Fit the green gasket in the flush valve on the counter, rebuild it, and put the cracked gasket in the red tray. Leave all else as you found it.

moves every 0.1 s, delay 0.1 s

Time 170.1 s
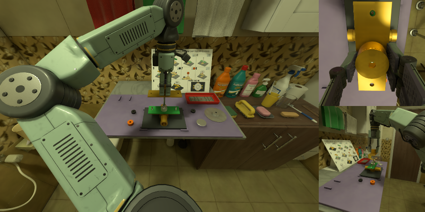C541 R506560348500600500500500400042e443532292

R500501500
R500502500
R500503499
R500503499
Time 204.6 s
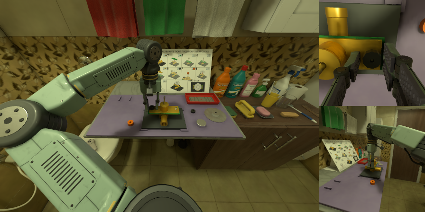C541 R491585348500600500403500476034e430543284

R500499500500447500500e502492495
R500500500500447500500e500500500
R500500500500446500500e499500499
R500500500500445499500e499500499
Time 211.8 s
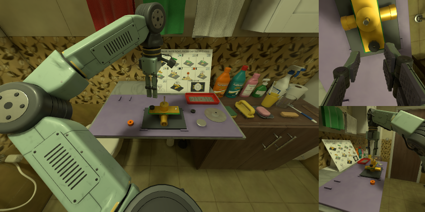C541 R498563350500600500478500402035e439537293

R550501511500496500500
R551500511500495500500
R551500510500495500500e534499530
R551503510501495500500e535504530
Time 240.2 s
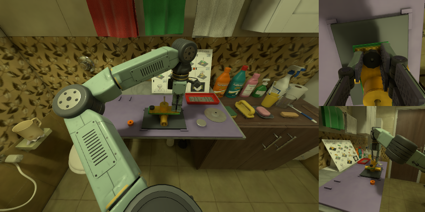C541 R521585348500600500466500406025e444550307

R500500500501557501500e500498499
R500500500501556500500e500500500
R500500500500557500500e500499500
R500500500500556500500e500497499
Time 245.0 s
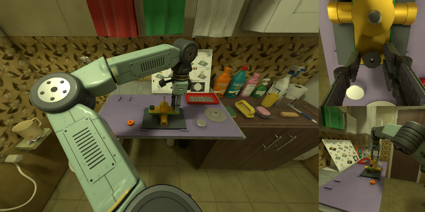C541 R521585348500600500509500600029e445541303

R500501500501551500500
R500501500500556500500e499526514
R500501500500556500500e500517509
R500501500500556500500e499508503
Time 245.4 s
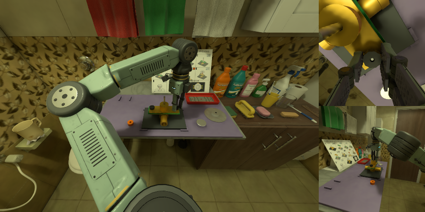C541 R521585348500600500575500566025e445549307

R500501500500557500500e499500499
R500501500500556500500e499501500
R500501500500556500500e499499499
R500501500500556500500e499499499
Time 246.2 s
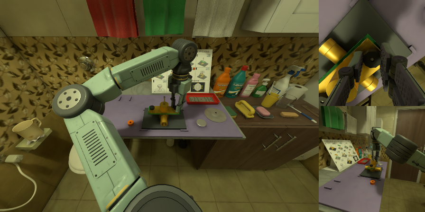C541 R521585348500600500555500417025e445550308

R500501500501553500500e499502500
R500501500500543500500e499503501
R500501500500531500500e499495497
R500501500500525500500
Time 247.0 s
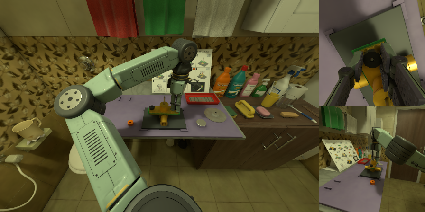C541 R521585348500600500454500411025e445549307

R500501500500523500500
R500501500500517500500
R500501500500511500500
R500501500500509500500
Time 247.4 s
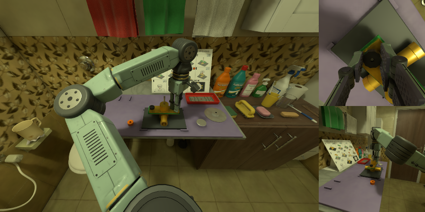C541 R521584348500600500431500428025e445551308

R500500500500499500500
hold
hold
hold
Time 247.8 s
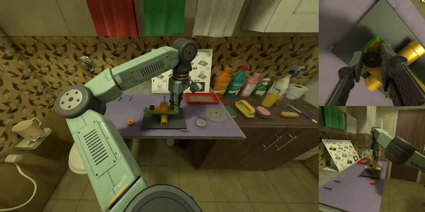C541 R521584348500600500430500429025e445551308

hold
R500500500500499500510
hold
hold
hold
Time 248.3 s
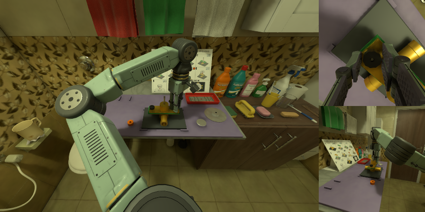C541 R521584348500600500430500428035e445551308

hold
hold
R500487500500497500500
R500473500500494500500
R500461500500492500500
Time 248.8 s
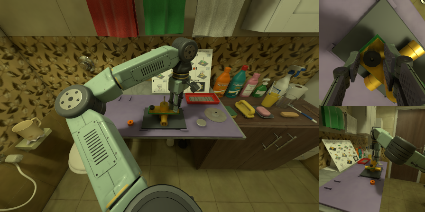C541 R521580348500600500433500426035e446548307

R500458500500491500500
R497467499500492500500
R491479498500493500500
R478491497500493500500
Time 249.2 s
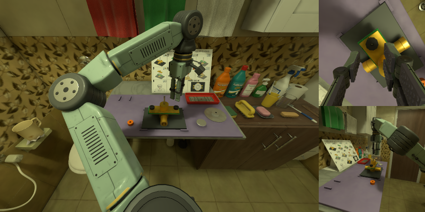C541 R520565348500600500442500418035e448540305

R465497494500492501500
R456500492500491500500
R451500491500489500500
R449500491500489500500e472498461
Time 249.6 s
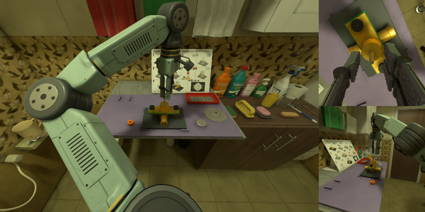C541 R504563345501600500453500412035e437542294

R448501491500488501500e476491455
R449503491500487501500e479498460
R449508491499486500500e479508466
R452517492499485500500e480511467
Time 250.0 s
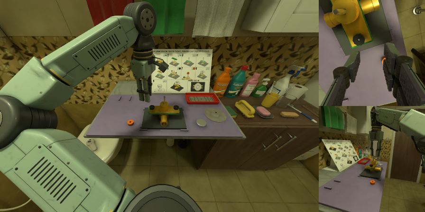C541 R481564341500600501471501404035e427542276

R459527493500485501500e485503463
R469538495500486501500e488505467
R480542497500488500500
R489538498500491500500
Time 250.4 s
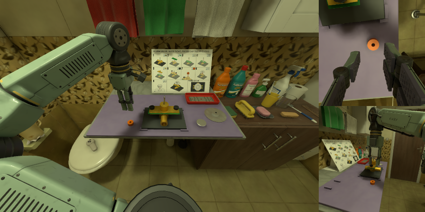C541 R466575338500600500490500400035e422544265

R496527499500493500500
R500513500
hold
R500500500
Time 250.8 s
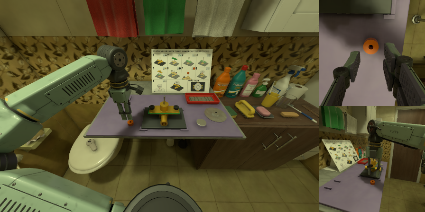C541 R464588338500600500501500400035e419549262

hold
R500502500500500500515
R500511500
R500521500
R500527500
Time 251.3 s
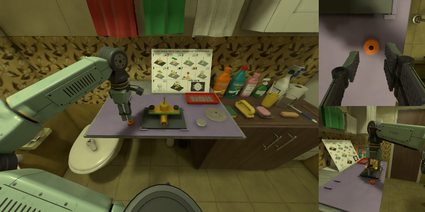C541 R464591338500600500501500400044e418552262

R499527500
R500520500
R500513500
R500506500
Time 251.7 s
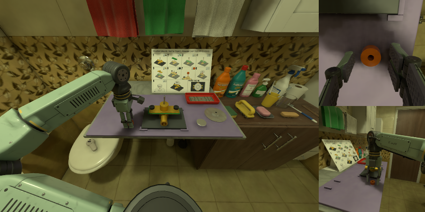C541 R464601338500600500501500400050e417556262

hold
hold
R500500500500500500463
hold
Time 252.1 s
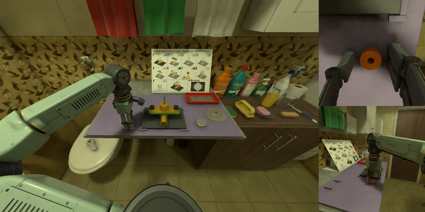C541 R463602338500600500501500400049e417556262

hold
hold
hold
hold
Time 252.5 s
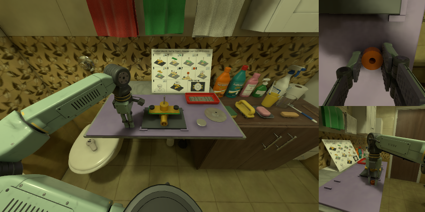C541 R463602338500600500501500400029e417556262

hold
hold
hold
hold
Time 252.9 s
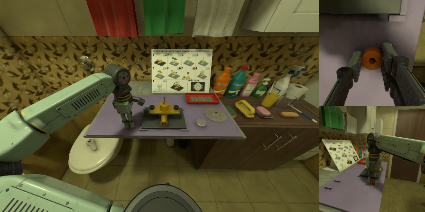C541 R463602338500600500501500400028e417556262

R500487500
R500472500
R501458500
R502451501
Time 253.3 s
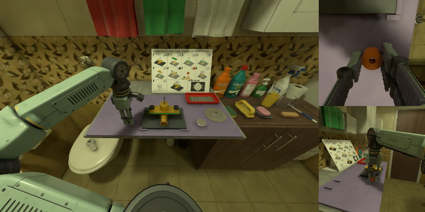C541 R464591338500600500501500400028e418551262

R506449502
R512449503
R522454505e514483524
R531460507e517485530
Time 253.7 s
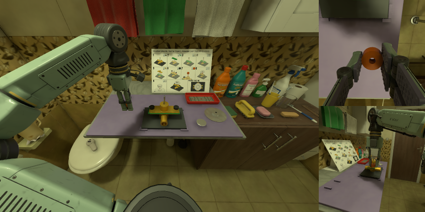C541 R467572339500600500501500400028e422543265

R540470510e520485534
R546479511e523485534
R551487512e525487534
R551495512e525492534
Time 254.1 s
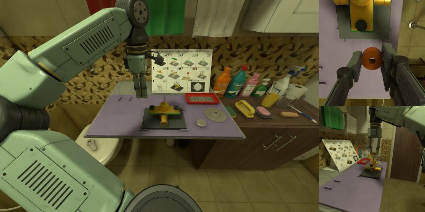C541 R489559344500600500501500400028e434535283

R545500511
R538503510
R525508506
R513513503500501500500
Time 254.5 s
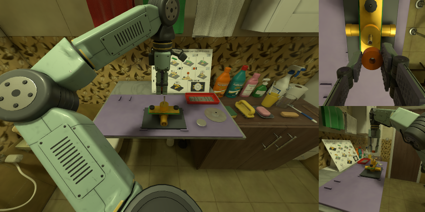C541 R505560348500600500501500400028e442533293

R504509501
hold
hold
R500501500
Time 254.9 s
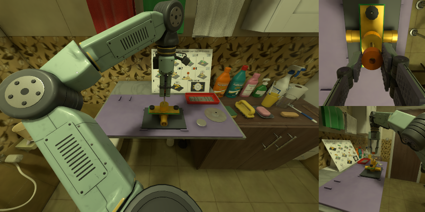C541 R506563348500600500500500400028e442534294

R500502500
R500503501
R500504500
R500505500
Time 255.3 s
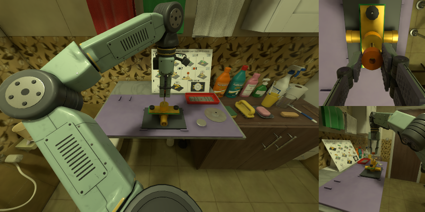C541 R506564348500600500500500400028e442534294

R499505500
R500505500
R500505500
R500505500
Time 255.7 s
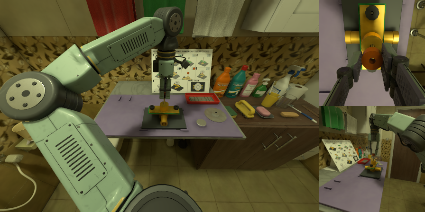C541 R506566348499600500500500400028e441535294

R500505500
R500506500
R500506500
R500505500
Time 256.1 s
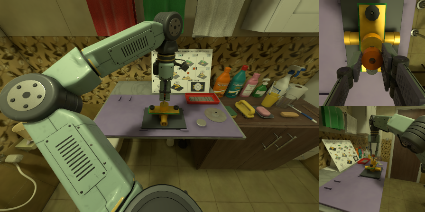C541 R506569348500600500500500400028e440536294

R500505500
R500506500
R500506500
R500505500
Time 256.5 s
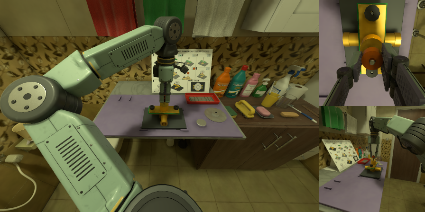C541 R506571348500600500500500400028e440538294

R500505500
R500505500
R500505500
R500506500
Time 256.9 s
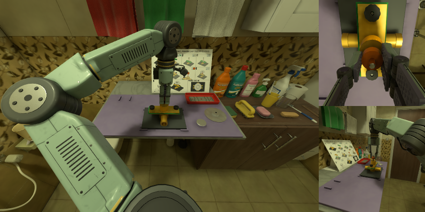C541 R506573348500600500500500400028e439539294

R500506500
R500505500
R500505500
R500505500
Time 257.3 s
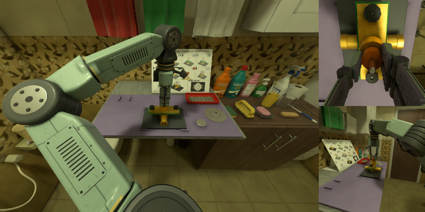C541 R506576348500600500500500400028e438540294

hold
R500501500
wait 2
R500501500501500500514
hold
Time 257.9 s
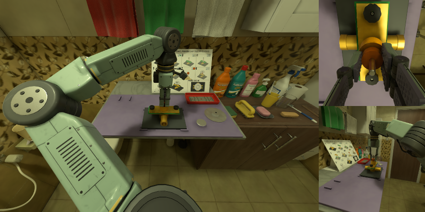C541 R506577348500600500500500400028e438540294

hold
hold
hold
hold
